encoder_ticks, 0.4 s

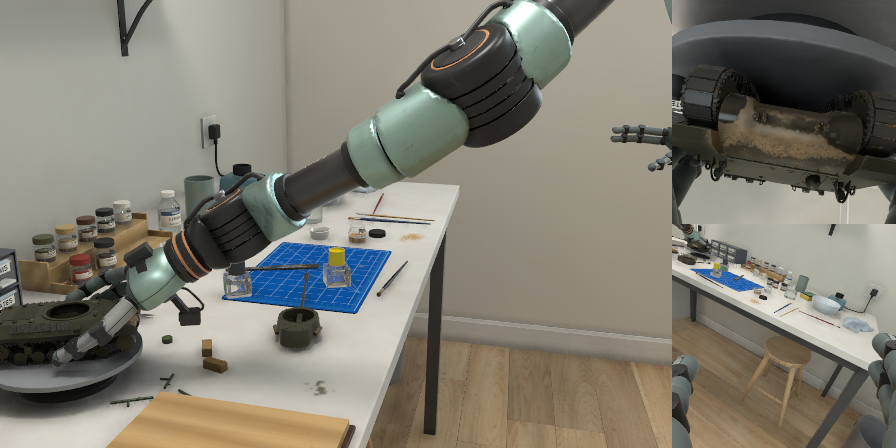R joints 12 38 52 121 -90 -38, 499 -356 899, 36 92 -15, 90 -30 33, 126, tips 0 -75 146, 12 74 147, -12 74 147. L joints -9 55 47 -12 -23 12, 345 874 816, 35 78 -52, -93 34 -12, 99, tips 0 58 146, 12 -57 147, -12 -57 147. Torso joints 743. Camera -452 976 1162, 83 -48 -28, -50 -86 0
2188,2484,2637,3421,1027,1621,126,0,-75,146,12,74,147,-12,74,147,1951,2669,2588,1914,1789,2182,99,0,58,146,12,-57,147,-12,-57,147,743

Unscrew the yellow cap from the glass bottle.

2188,2483,2636,3421,1026,1621,126,0,-75,146,12,74,147,-12,74,147,1786,2766,2767,1992,1684,2258,82,0,47,146,12,-47,147,-12,-47,147,744
